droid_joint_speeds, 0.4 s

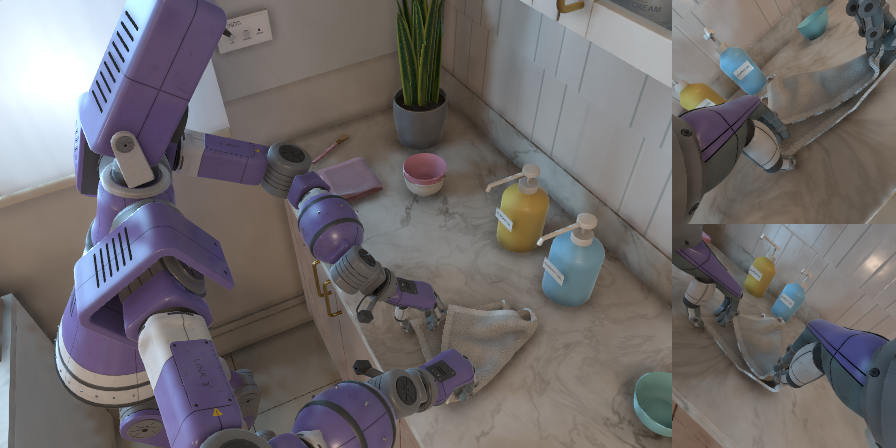R joints 45 93 -59 117 -154 15 -121, 431 -361 72, 25 6 -97, 94 24 26, 0, tips 15 36 126, 23 48 125, 4 49 126, -13 47 122. L joints 82 -4 -95 82 23 -74 81, 461 -191 17, 8 -3 -100, -96 28 -9, 29, tips 15 -25 124, 21 -69 125, 4 -69 125, -12 -69 122. Torso joints 491. Camera 132 -775 983, 21 68 -70, 92 -38 -9

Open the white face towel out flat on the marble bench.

[0.00, 0.00, 0.00, 0.00, 0.00, 0.00, 0.00, 1.00, 0.000, 0.000, 0.000, 0.000, 0.000, 0.000, 0.000, 0.000, 0.000, 0.000, 0.000, 0.000, 0.00, 0.00, 0.00, 0.00, 0.00, 0.00, 0.00, 0.81, -0.001, -0.013, 0.000, 0.000, 0.014, 0.000, 0.000, 0.016, 0.000, 0.000, 0.017, 0.000, 0.000]
